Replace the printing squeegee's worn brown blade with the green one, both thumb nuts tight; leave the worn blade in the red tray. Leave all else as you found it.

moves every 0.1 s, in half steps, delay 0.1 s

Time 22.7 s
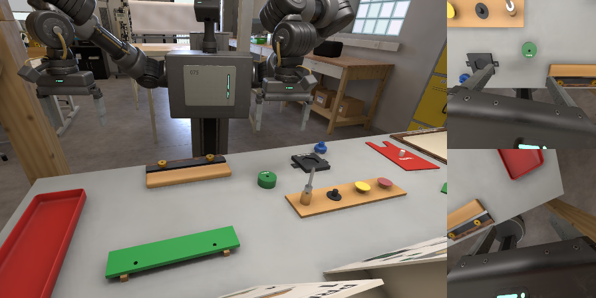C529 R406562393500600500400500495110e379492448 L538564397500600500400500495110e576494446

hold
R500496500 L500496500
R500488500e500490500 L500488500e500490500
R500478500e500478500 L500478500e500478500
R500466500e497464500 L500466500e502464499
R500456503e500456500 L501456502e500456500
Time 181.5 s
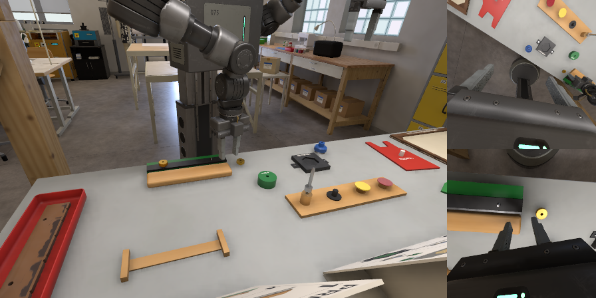C529 R507593410500600500578500563040e458494385 L601511445500600500418500443110e607441507

R548500527500386497500
R529504517502412499500
R514506509500440500500
R504506505500470500500
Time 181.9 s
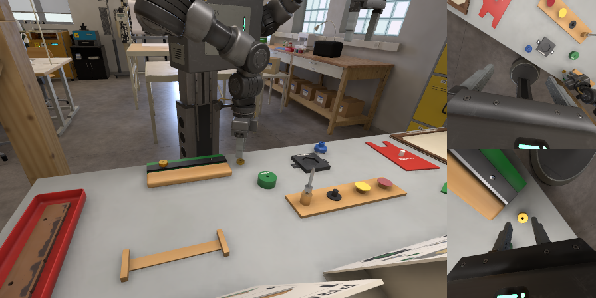C529 R515594415500600500520500598040e470493388 L601511445500600500418500443110e607441507

hold
hold
R500500500
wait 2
R500508500
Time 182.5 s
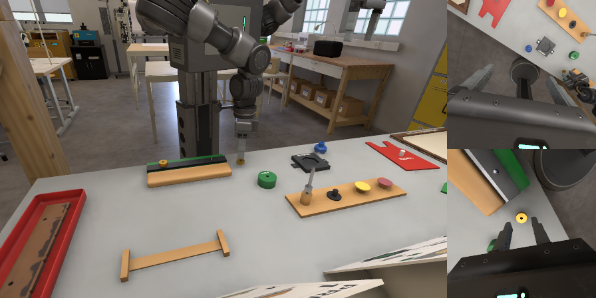C529 R515595416500600500512500599040e471493389 L601511445500600500418500443110e607441507

R500516500
R500532500
R500542500
R500538500e508526501
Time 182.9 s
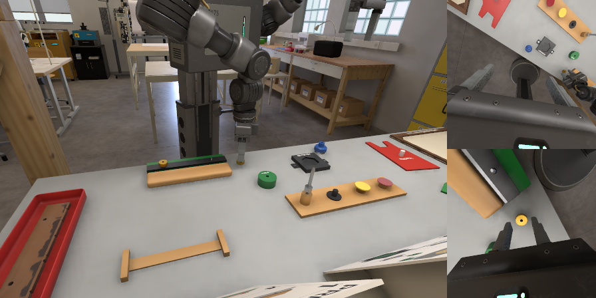C529 R515599416500600500512500599040e471496389 L601511445500600500418500443110e607441507

R500524500e507512502
hold
hold
hold
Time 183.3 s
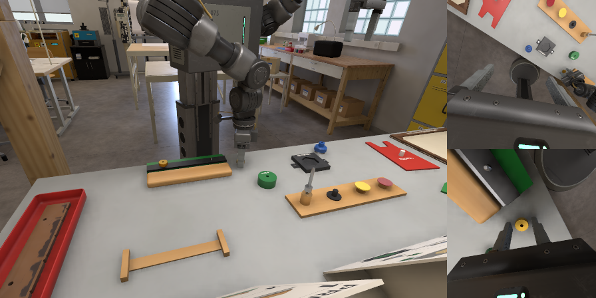C529 R515603415500600500512500599040e472499389 L601511445500600500418500443110e607441507

R498500501500500500460
hold
hold
hold
hold
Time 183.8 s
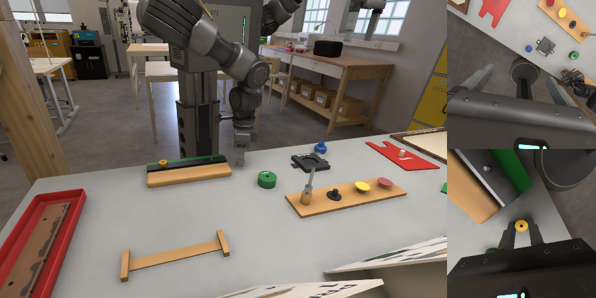C529 R515603416500600500512500599026e472499389 L601511445500600500418500443110e607441507

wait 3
R500482500
R500462500
R500434500500498500500
R498422501500490500500
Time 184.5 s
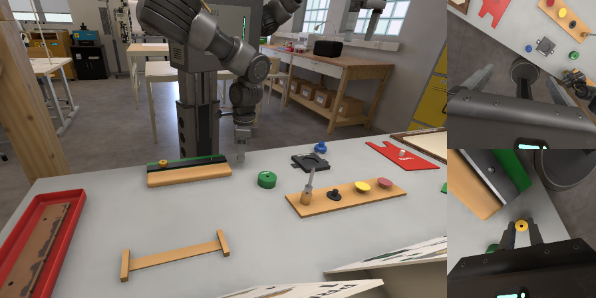C529 R515599416500600500512500599026e472497389 L601511445500600500418500443110e607441507

R492436497500464500500
R480468496500434500500
R461490492500404500500e468478494
R445498489500388500500e458480492
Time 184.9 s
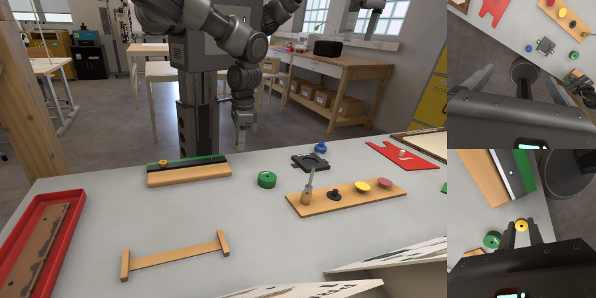C529 R513588415500600500481500598026e468488388 L601511446500600500418500443110e607441507

R430500487500380500500
R421500492500378500500
R424500495500378500500
R434500497501378502500e444492494
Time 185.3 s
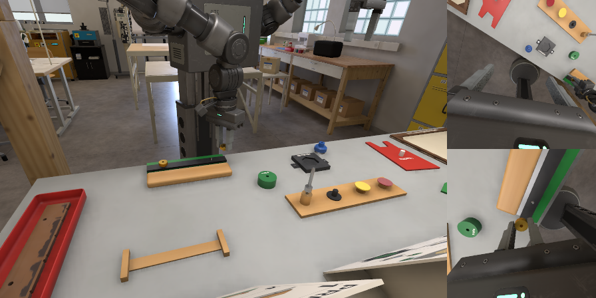C529 R499588413501600500416501554026e458485386 L601511445500600500418500443110e607441507

R452500500500392503500e454502493
R472500501500414500500e463516495
R486500502500446500500e479520497
R494500500500476500500
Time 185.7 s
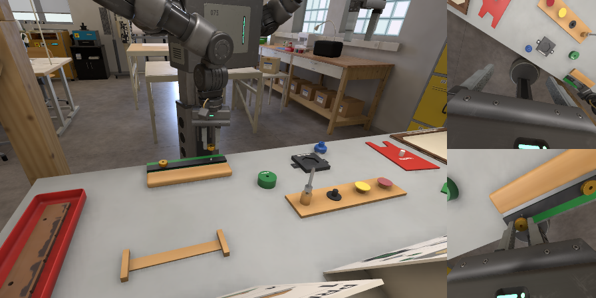C529 R491588413501600500401501489026e448486385 L601511445500600500418500443110e607441507

hold
hold
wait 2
R500500500500498500500
hold
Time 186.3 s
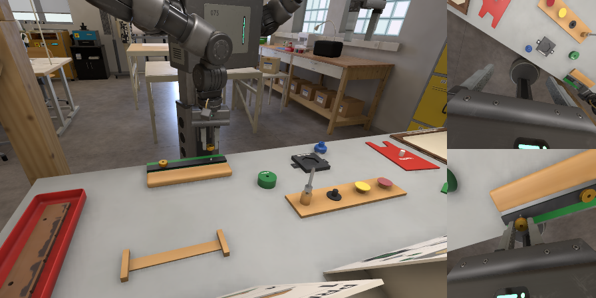C529 R490588413500600500401500484026e446487385 L601511445500600500418500443110e607441507

hold
R503502503
R505506503
R504518502
R501530502
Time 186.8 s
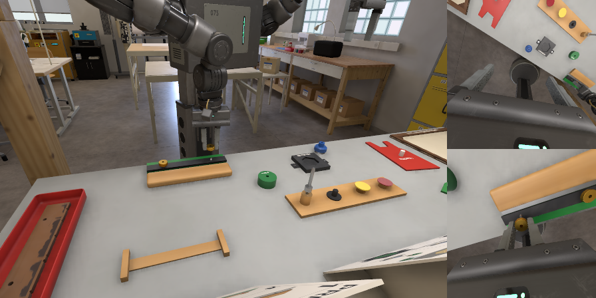C529 R491589413500600500401500483026e447488385 L601511445500600500418500443110e607441507

R498536501
R500534500
R499526498
R500514500500508500500
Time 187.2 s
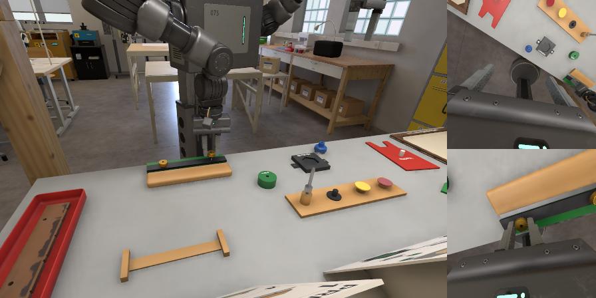C529 R491595413500600500401500483026e448493384 L601511445500600500418500443110e607441507

R500506500500548500500
R500502500500590500500e500500500
R500502500500616500500
R500502500500622500500
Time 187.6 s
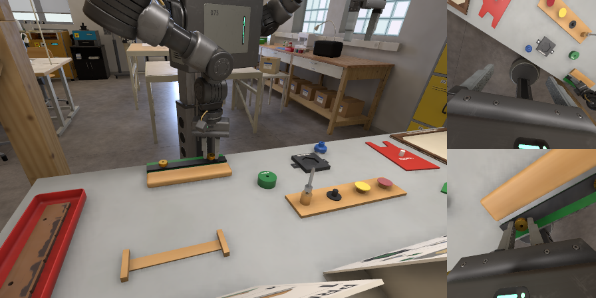C529 R491597413500600500401500512026e448495384 L601511445500600500418500443110e607441507

R500502500500624500500
R500502500500626500500
R500502500500624500500e502504499 Le498500501
R500502500500624500500
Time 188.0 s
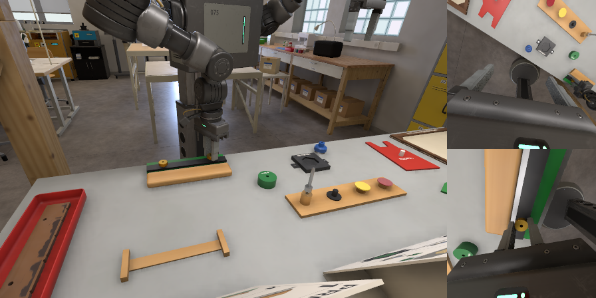C529 R491597413500600500442500581026e447496384 L601511445500600500418500443110e607441507

R500502500500624500500
R498502501501624502500
R498502501501624502500e501504502
R498502501500622500500
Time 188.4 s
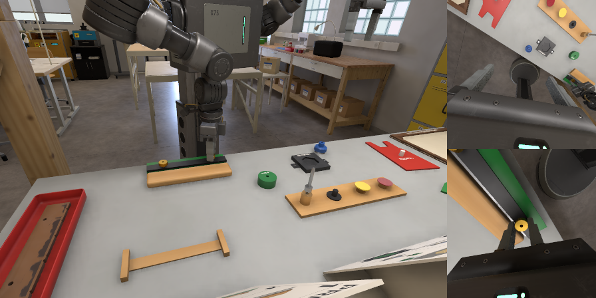C529 R491597413500600500522500598026e447497384 L601511445500600500418500443110e607441507

R498502501500624500500
R500502503500624500500
R500502503501624502500e500506500 Le498500501
R500502503502622499500
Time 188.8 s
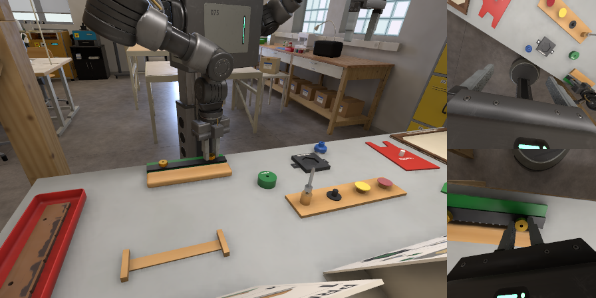C529 R491597413500600500587500549026e446498384 L601511445500600500418500443110e607441507

R501502502500622500500
R501502502500624500500e499506498
R501502502502624499500
R501502502502622499500
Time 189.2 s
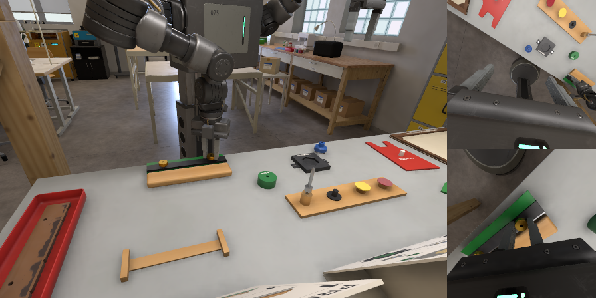C529 R491597413500600500595500468026e446499384 L601511445500600500418500443110e607441507

R501502502500624500500e499506498
R500502500500624500500
R500502500502622499500
R500502500502622499500e496504501
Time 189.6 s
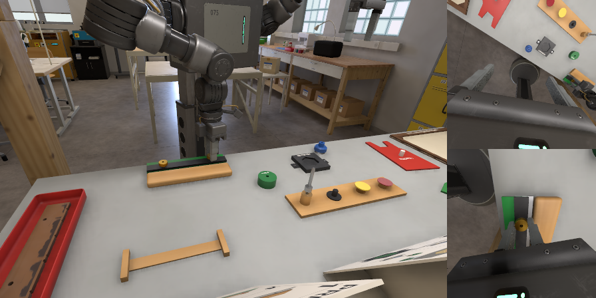C529 R491597413500600500540500408026e446500384 L601511445500600500418500443110e607441507

R500502500500622500500
R500502500500616500500
R500502500500578500500
R500502500500534500500
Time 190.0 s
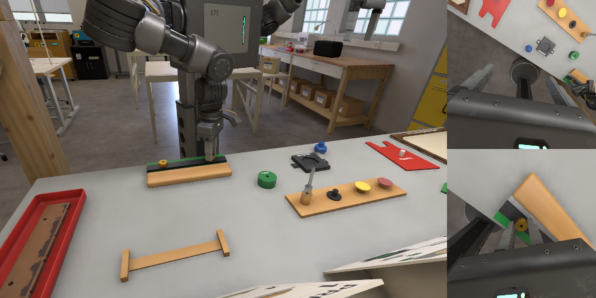C529 R491597413500600500461500408026e445501384 L601511445500600500418500443110e607441507

hold
hold
R500502500500500500514
R500502500500500500508
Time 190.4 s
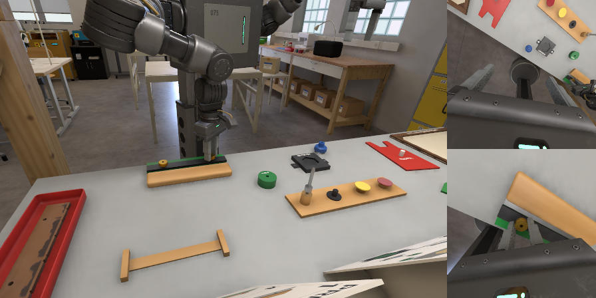C529 R491597413500600500447500415026e445501384 L601511445500600500418500443110e607441507

hold
R500500500
hold
hold
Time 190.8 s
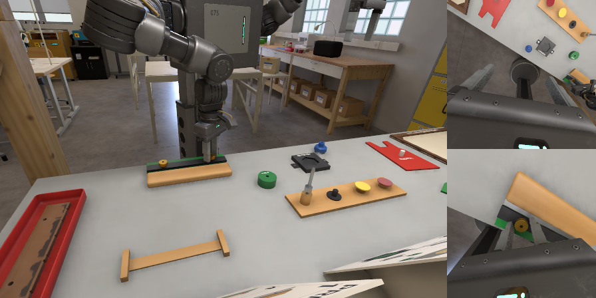C529 R491598413500600500447500415034e445502384 L601511445500600500418500443110e607441507

R500500500500492500500
R500500500500454500500
R500500500500410500500e503492500
R500500500500384500500
R500498500500378500500
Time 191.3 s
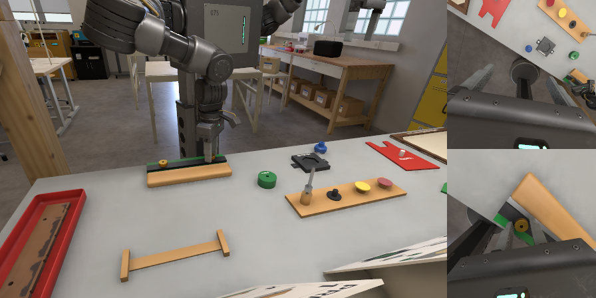C529 R491598413500600500474500404034e445501384 L601511445500600500418500443110e607441507

R501498502500378500500
R500498500500376500500e504490499
R500500500500378500500
R500500500500378500500
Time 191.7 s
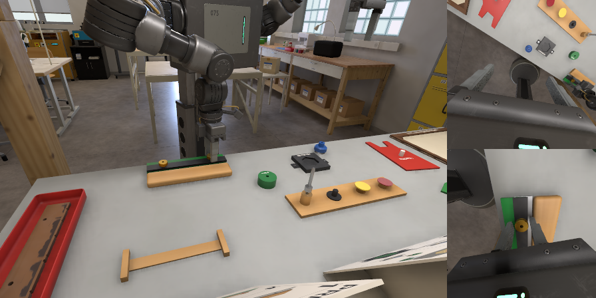C529 R491597413500600500554500416034e446500384 L601511445500600500418500443110e606441507

R498500501500378500500
R500500500500378500500e504492499
R500500500500376500500
R500500500500376500500
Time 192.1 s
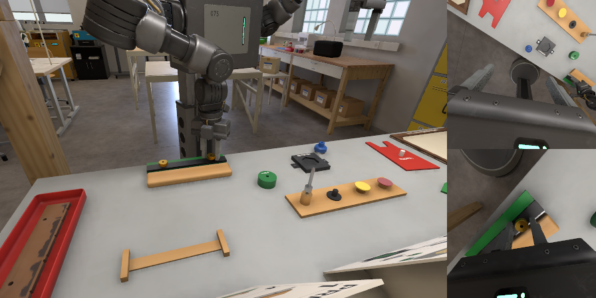C529 R491598413500600500598500482034e446499384 L601511445500600500418500443110e606441507

R498500501500376500500e503494500 Le498500501
R500498500500376500500
R500498500500376500500
R500500500500378500500e506494500
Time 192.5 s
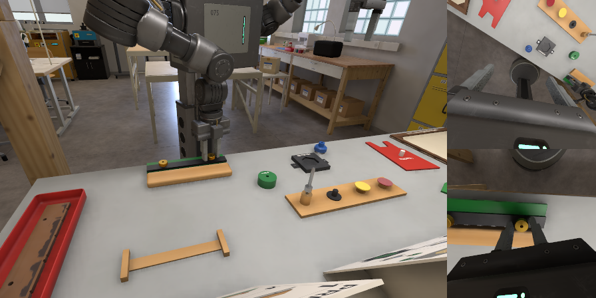C529 R491597413500600500579500562034e447498384 L601511445500600500418500443110e607441507

R500500500500378500500
R501500502502378499500
R500500500502376499500e497494500
R500500500500378500500
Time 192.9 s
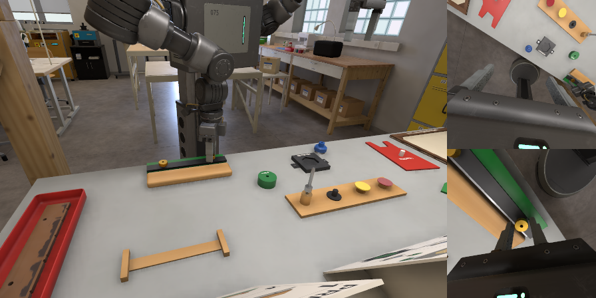C529 R491597413500600500507500600034e448497384 L601511445500600500418500443110e607441507

R500498500500376500500
R500498500500376500500e503492500
R500500500500378500500
R500500500500378500500
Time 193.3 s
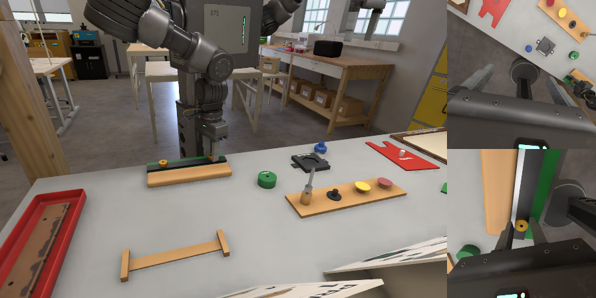C529 R491597413500600500430500572034e448496384 L601511445500600500418500443110e606441507

R498500501500376500500e507494502
R500500500500384500500
R500500500500422500500
hold
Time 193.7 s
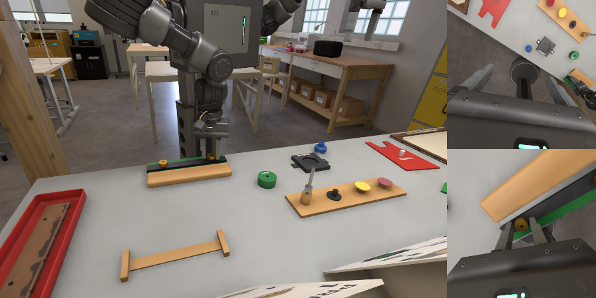C529 R491597413500600500400500498034e449494384 L601511445500600500418500443110e606441507

hold
R500498500500500500466
hold
hold
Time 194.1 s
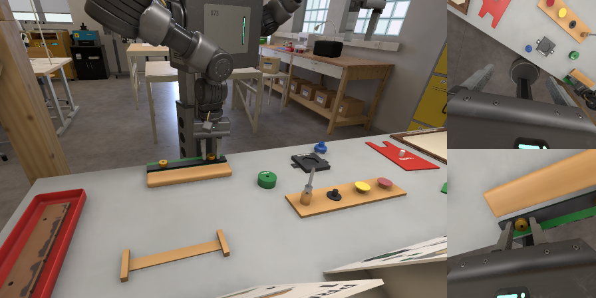C529 R491597413500600500401500483029e449494384 L601511445500600500418500443110e606441507

hold
R500500500500508500500
R500500500500546500500
R500500500500590500500
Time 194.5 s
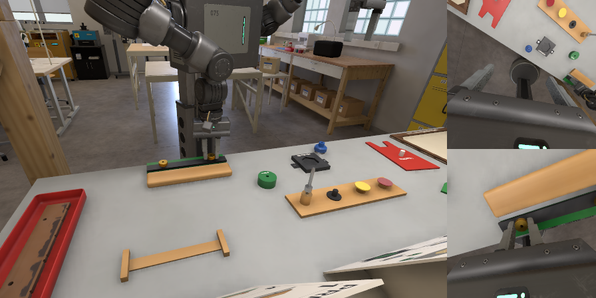C529 R491597413500600500401500485025e449494384 L601511445500600500418500443110e606441507

R500500500500616500500e500500500
R500500500500622500500
R500500500500622500500
R500500500500622500500
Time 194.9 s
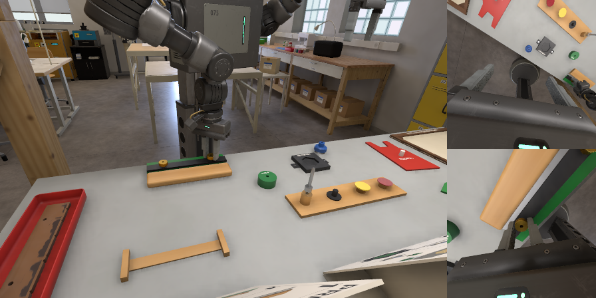C529 R491597413500600500414500551025e449495384 L601511445500600500418500443110e606441507

R500500500500624500500
R500500500500624500500e500504500
R500500500500622500500
R500500500500622500500
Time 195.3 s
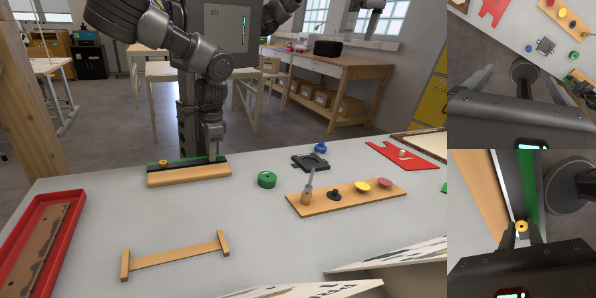C529 R491597413500600500481500598025e447497384 L601511445500600500418500443110e607441507

R500500500500622500500e498506501
R500500500500622500500
R500500500500622500500
R500500500500624500500e500504500
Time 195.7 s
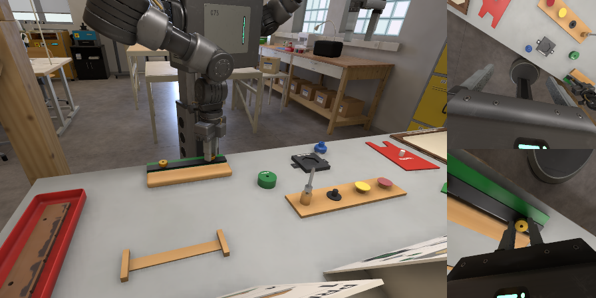C529 R491597413500600500559500581025e447498384 L601511445500600500418500443110e606441507

R500500500500624500500
R500500500500622500500
R500500500500622500500
R500500500500622500500e500502500
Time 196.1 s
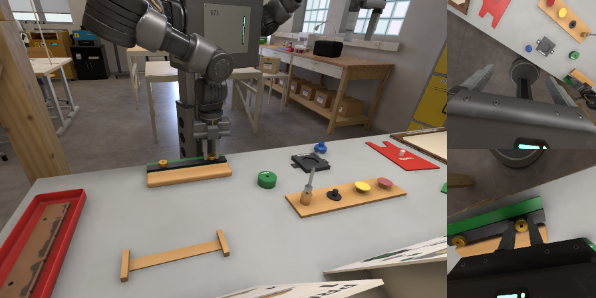C529 R491597413500600500600500509025e446499384 L601511445500600500418500443110e606441507

R500500500500624500500
R500500500500624500500
R500500500500624500500
R498500501500624500500e500502500
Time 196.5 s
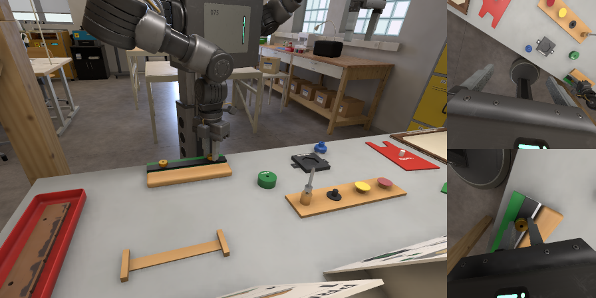C529 R491597413500600500574500433025e446500384 L601511445500600500418500443110e607441507

R498500501500622500500
R498500501500624500500
R498500501500624500500
R500500500500614500500e500504500
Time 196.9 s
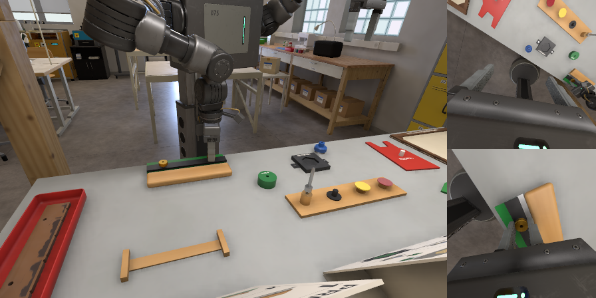C529 R491597413500600500499500400025e445501384 L601511445500600500418500443110e606441507

R500500500500576500500
R500500500500534500500
hold
hold
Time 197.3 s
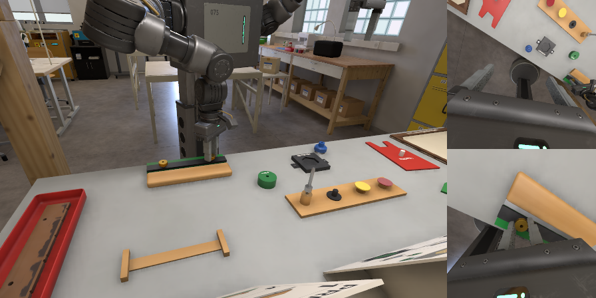C529 R491597413500600500447500415025e445502384 L601511445500600500418500443110e607440507

R500500500500500500514
R500500500500500500509
hold
hold
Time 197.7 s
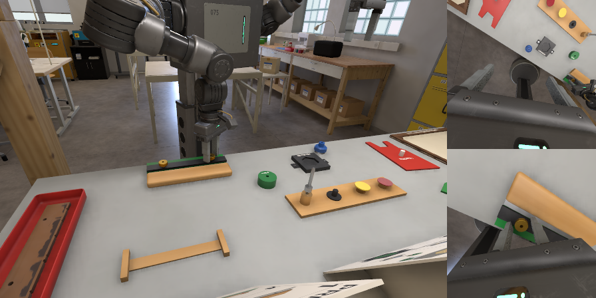C529 R491597413500600500447500415035e445502384 L601511445500600500418500443110e607441507

R498500501500492500500
R498500501500454500500
R500500500500410500500
R500500500500384500500e506492500 Le498500501
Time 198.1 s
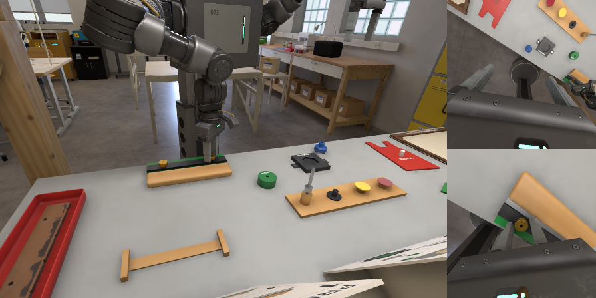C529 R491598413500600500465500406034e445502384 L601511445500600500418500443110e607441507

R500500500500378500500
R501498502500378500500
R500498500500376500500
R500498500500376500500e507490499
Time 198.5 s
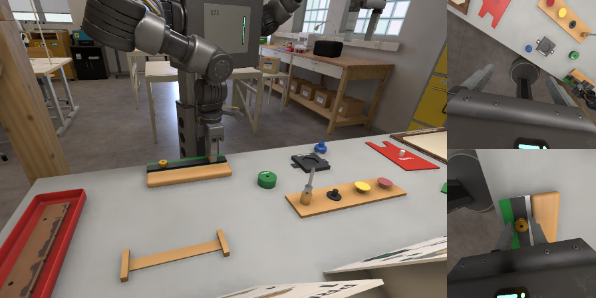C529 R491597413500600500544500410034e445501384 L601511445500600500418500443110e606441507

R500500500500378500500
R500500500500378500500
R501500502500376500500
R500500500500376500500e504494499
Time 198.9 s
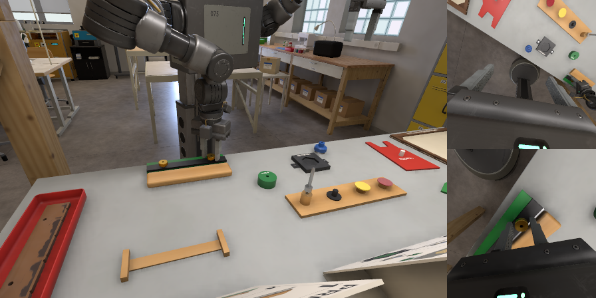C529 R491598413500600500596500473034e446499384 L601511445500600500418500443110e606441507

R500500500500378500500
R500498500499376498500
R498500501500376500500e506494500
R500498500500378500500
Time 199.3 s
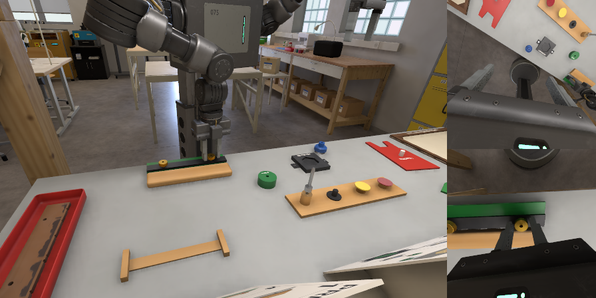C529 R491597413500600500584500554034e447499384 L601511445500600500418500443110e607440507

R500500500500378500500
R500500500500378500500e506492500
R500500500500376500500
R500498500500376500500
